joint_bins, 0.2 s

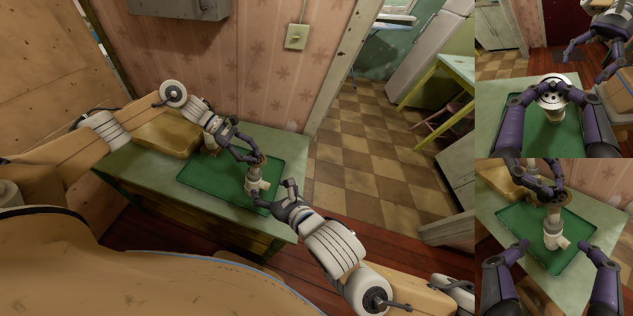R joints 38 19 -89 130 39 -75 111, 346 25 195, 64 53 -56, 64 -77 0, 79, tips 0 -48 146, 0 47 146. L joints 60 38 -52 86 -69 22 129, 420 97 232, -5 -86 -50, -100 6 -1, 10, tips 0 12 146, 0 -14 146. Torso joints 561. Base. Head 21 50. Camera 89 29 626, 60 23 -77, 36 -93 0

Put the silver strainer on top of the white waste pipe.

128 128 128 128 128 128 128 159 128 128 128 128 128 128 128 128 128 128 128 128 128 0 128 129 128 128 127 129 128 128 128 128 128 128
